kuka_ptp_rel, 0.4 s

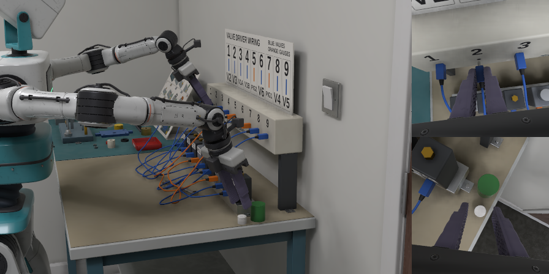R joints 96 48 -108 76 96 -55 2, 631 -299 64, 34 16 -93, 43 -90 0, 42. L joints 92 45 -77 84 67 -81 43, 659 297 218, 54 5 -84, 10 -100 0, 13. Torso joints 375. Base. Camera 264 -1794 626, 18 95 -24, 98 -19 -2

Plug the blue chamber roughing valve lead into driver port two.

R: PTP_REL {A1 -0.10, A2 -0.20, A3 0.02, A4 -0.32, A5 0.10, A6 -0.02, A7 -0.14}
L: PTP_REL {A1 -0.21, A2 -1.35, A3 0.08, A4 -3.06, A5 -0.25, A6 1.05, A7 -1.57}
L: GRIP(0.0)
